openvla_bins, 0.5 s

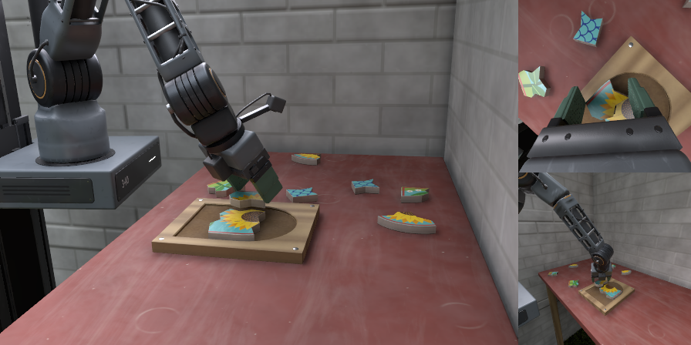R -6 20 824, 45 70 55, 62 20 -76, 69. Camera 1176, -3 -96 -29

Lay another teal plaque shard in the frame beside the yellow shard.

128 137 129 128 128 128 161
